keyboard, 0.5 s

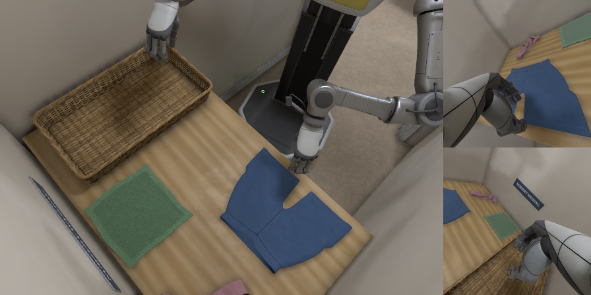R -117 754 709, 0 100 1, -42 1 -91, 42, tips 14 22 134, 24 80 135, 6 80 135, -11 81 131. L 291 965 462, 0 100 0, 20 0 98, 43, tips 14 -21 134, 25 -81 135, 6 -80 135, -11 -81 131. Base. Camera 1089, 5 89 46, 100 -6 0

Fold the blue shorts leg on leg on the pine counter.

R> r1 w2 L> r1 w2 B 17 -9 2.6
